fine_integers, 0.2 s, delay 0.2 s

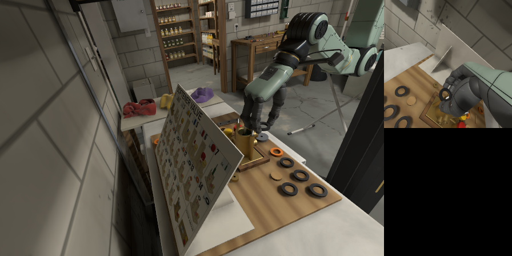R 418 295 181, 2 2 -100, 82 57 3, 34, tips 19 27 149, 31 81 150, 8 81 149, -14 52 67. Base. Camera 499 752 476, 24 -80 -55, -97 -20 -13
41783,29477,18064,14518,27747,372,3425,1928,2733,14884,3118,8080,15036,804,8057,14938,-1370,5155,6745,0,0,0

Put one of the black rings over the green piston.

46254,24975,18629,14526,27709,304,1975,2097,3932,14680,3009,7297,14860,794,7697,14821,-1366,5105,6792,-12,0,5
